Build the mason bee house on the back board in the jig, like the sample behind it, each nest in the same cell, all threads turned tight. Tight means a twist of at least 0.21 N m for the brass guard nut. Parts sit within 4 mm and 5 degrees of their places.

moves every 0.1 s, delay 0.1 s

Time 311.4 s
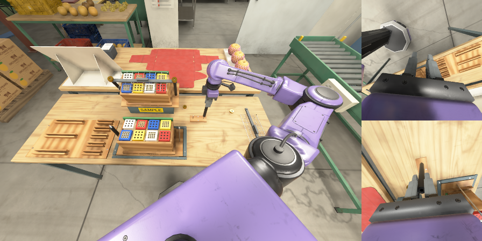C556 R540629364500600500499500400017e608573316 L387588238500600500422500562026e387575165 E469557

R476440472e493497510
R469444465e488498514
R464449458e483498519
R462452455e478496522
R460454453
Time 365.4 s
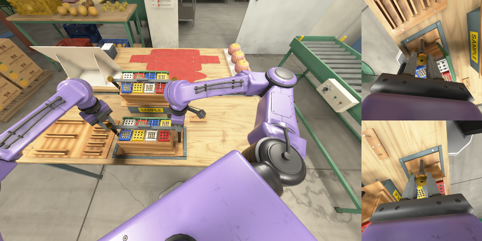C556 R500624322500600501478501402027e583570335 L418623323500600500569500573027e387573245 E469557

R500499500500577500500 L500499500500578500500
R500499500500577500500e500490499 L500499500500578500500e504522502
R500499500500577500500 L500499500500578500500
R500499500500577500500e499489499 L500499500500578500500e505521502
R500499500500578500500 L500499500500578500500
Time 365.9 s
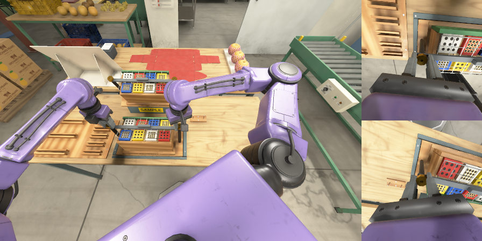C556 R500624322500600500402500479027e583564334 L418623323500600500595500468027e388582246 E469557

R500499500500565500500 L500499500500565500500e506519502
R500499500500543500500 L500499500500543500500
hold
hold
R500499500500502500500
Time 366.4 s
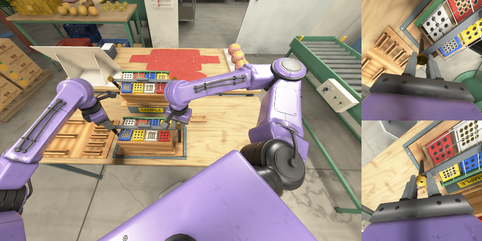C556 R500624322500600500407500536027e583562334 L418623323500600500561500421027e390587246 E469557

hold
hold
R500499500500500500511 L500499500500500500511
hold
hold
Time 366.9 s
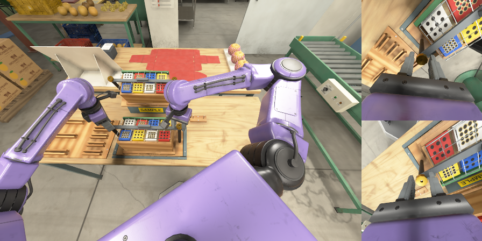C556 R500624322500600500407500536038e583561334 L418623323500600500561500421038e390587246 E469557

hold
R500500500500496500500 L500500500500496500500
R500500500500478500500e500508501 L500500500500478500500
R500500500500456500500 L500500500500456500500
R500500500500437500500 L500500500500438500500e495482499
R500500500500428500500 L500500500500429500500
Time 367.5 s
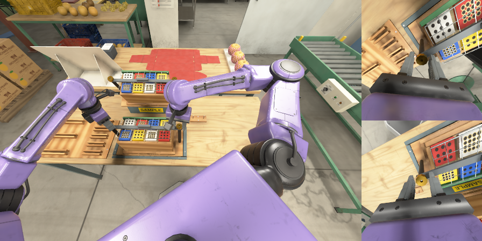C556 R500624322500600500401500512038e583563334 L418623323500600500579500439038e390586246 E469557

R500500500500425500500e501512501 L500500500500426500500e495481497
R500499500500425500500 L500500499500425500500e496482498
R500500500500424500500 L500500499500424500500
R500500500500424500500e501512500 L500499500500424500500e498481498
R500500500500424500500 L500499500501424500500
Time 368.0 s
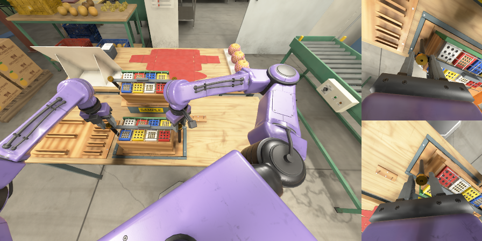C556 R500624322500600500436500423038e583567335 L418623323500600500595500532038e388578245 E469557

R500500500500424500500 L500499500500425500500e499482498
R500500500500425500500 L500500500500425500500
R500500500500425501500e501513500 L500500500500425500500e500484501
R500500500500425501500 L500500500500425500500
R500500500500424501500e501516499 L500500500500425500500
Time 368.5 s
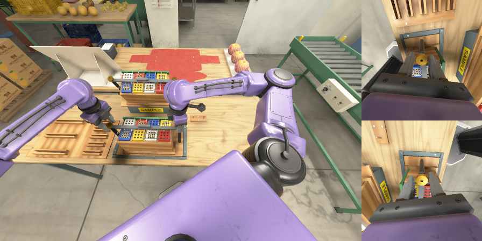C556 R500624322500600500541500409038e583572335 L418623323500600500513500599038e387569245 E469557

R501500500500424500500 L500499500500425500500e502480501
R500500499500424500500 L500499499500425500500
R500500499501424500500 L500500500500425500500e502482499
R500500500501424500500 L500500500500425500500
R500500500500424501500e499512499 L500500500500425500500e504482501
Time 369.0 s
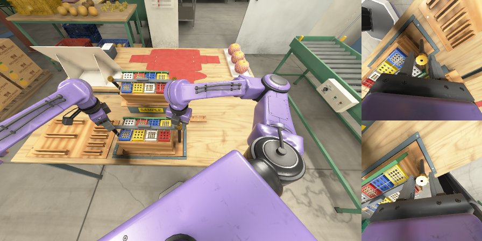C556 R500624322500600500597500477038e583576335 L418623323500600500430500572038e388563245 E469557

R500500500500424500500 L500499500500424500500
R500500500500425500500e499515499 L500499500500424500500e505480500
R500500500500425500500 L500499500500424500500
R500500499500425500500 L500500500500425500500e506481500
R500500499500424500500 L500500499500425500500
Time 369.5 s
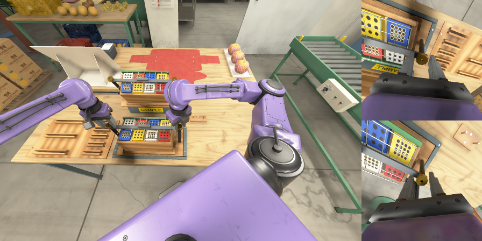C556 R500624322500600500564500577038e582582334 L418623323500600500405500469038e390553246 E469557

R500500500500424501500e497517498 L500500500501425500500e508480501
R500500500500424501500 L500499500501425500500
R500500500500424500500e496520497 L500499500501425500500e510479501
R501500500500428500500 L499499499500428500500
R500500500500447500500 L500500499500447500500
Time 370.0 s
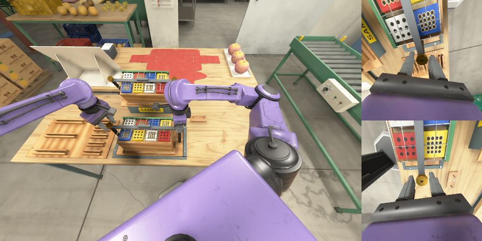C556 R500624322500600500468500595038e581589333 L418623323500600500475500403038e394545246 E469557

R500500500500469500500 L499500500500469500500
L500500500
R500500500500496500492 L500500500500497500492
hold
L500500500500500500492
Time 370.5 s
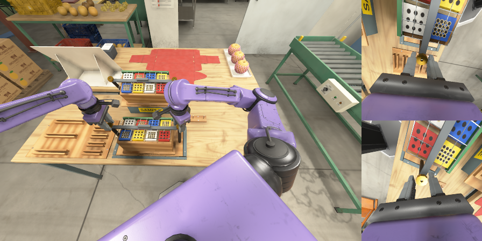C556 R500624322500600500444500583030e581590333 L418623323499600500502500400030e396542246 E469557

R500500500500501500492
hold
hold
R500500500500504500500 L500500500500504500492
R500500500500523500492 L500500500500523500500e494509498
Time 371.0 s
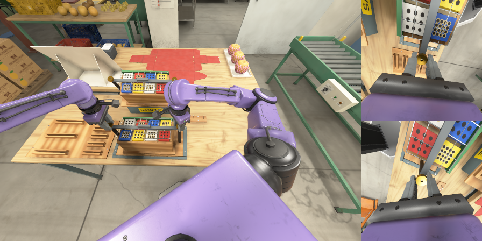C556 R500624322500600500445500583027e581590333 L418623323499600500502500400027e396542247 E469557

R500499500500545500500 L500500500500545500500
R500499500500564500500e503486502 L500500500500563500500e488522498
R500499500500572500500 L500500500500571500500
R500499500500575500500 L500500500500574500500e488525498
R500499500500576500500 L500500500500575500500
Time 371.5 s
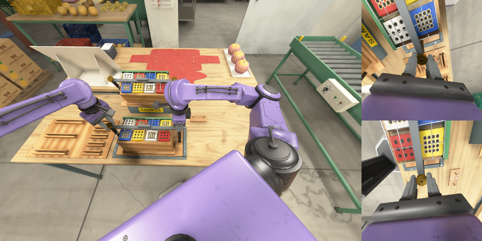C556 R500623322499600500506500600027e582587334 L418623323499600500441500419027e393547246 E469557

R500499499500577500500e502485502 L500500500500575500500e491523499
R500499499500577500500 L500499500499575500500
R500499499500577500500 L500499500499575500500e494522500
R500499499499577500500e502486501 L500499500500576500500
R500499499499577500500 L500499500500576500500
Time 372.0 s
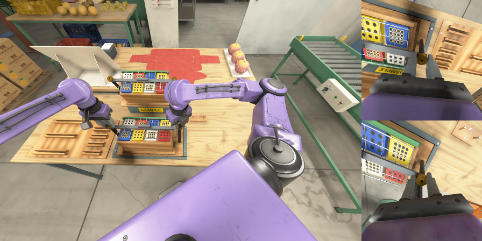C556 R500623322499600501588500547027e583580334 L418623323500600500400500506027e389555245 E469557

R500499499499577500500e501489501 L500499500500576500500e495520499
R500499499500577500500 L500499500500575500500
R500499499500577500500 L500499500500575500500e497520500
R500499500500577500500 L500499500500575500500
R500499500500576500500e500489500 L500499500500576500500e498522500
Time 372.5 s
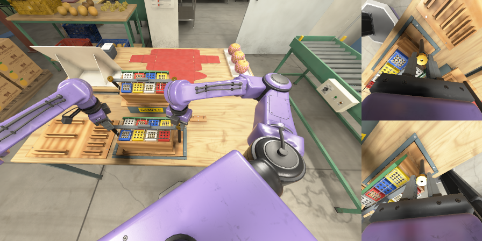C556 R500623322499600501586501448027e583575334 L418623323500600500452500588026e387563245 E469557

R500499500500576500500 L500499500500576500500
R500499500500577500500 L500499500500576500500e500521501
R500499500500577500500e499488500 L500499500500576500500
R500499500500577500500 L500499500500575500500
R500499500500577500500e499490500 L500499500500575500500
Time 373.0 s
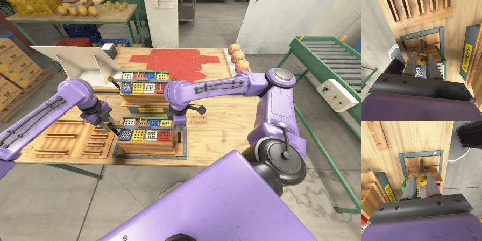C556 R500624322500600501500501400027e583570335 L418623323500600500549500587026e387572245 E469557

R500499500500577500500 L500499500500575500500e502519501
R500499500500577500500 L500499500500576500500
R500499500500577500500 L500499500500576500500e504522502
R500499500500577500500 L500499500500576500500
R500499500500577500500e500488499 L500499500500575500500
